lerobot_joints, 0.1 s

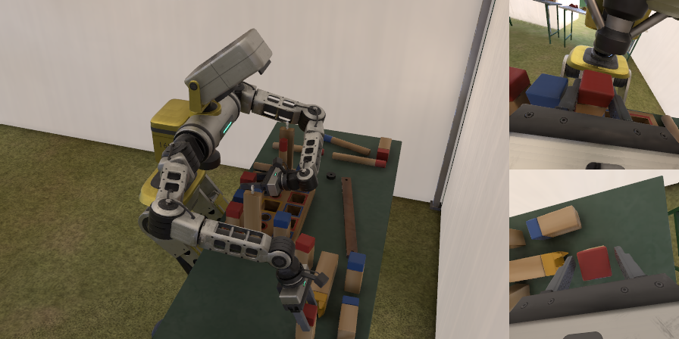R joints 114 74 -123 83 -85 59 7, 505 -491 105, 37 0 -93, 0 -100 0, 70. L joints 79 8 -100 89 -27 93 -103, 190 -34 134, -97 0 -25, 0 100 -1, 45. Torso joints 278. Base. Camera 641 -1367 1162, -25 78 -57, 95 30 0
{"right_j1.pos": 113.8, "right_j2.pos": 74.4, "right_j3.pos": -122.7, "right_j4.pos": 83.3, "right_j5.pos": -85.2, "right_j6.pos": 59.3, "right_j7.pos": 7.2, "right_grip.pos": 63, "left_j1.pos": 78.6, "left_j2.pos": 7.9, "left_j3.pos": -100.3, "left_j4.pos": 89.4, "left_j5.pos": -26.9, "left_j6.pos": 93.1, "left_j7.pos": -103.4, "left_grip.pos": 41, "t1.pos": 278.0, "forward.pos": 0.0, "left.pos": 0.0, "turn_left.pos": 0.0}

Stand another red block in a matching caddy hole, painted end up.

{"right_j1.pos": 111.9, "right_j2.pos": 74.3, "right_j3.pos": -123.0, "right_j4.pos": 83.2, "right_j5.pos": -85.4, "right_j6.pos": 57.0, "right_j7.pos": 7.4, "right_grip.pos": 63, "left_j1.pos": 76.7, "left_j2.pos": 7.4, "left_j3.pos": -101.3, "left_j4.pos": 87.8, "left_j5.pos": -28.8, "left_j6.pos": 93.1, "left_j7.pos": -104.9, "left_grip.pos": 29, "t1.pos": 278.1, "forward.pos": 0.1, "left.pos": 0.0, "turn_left.pos": 0.0}
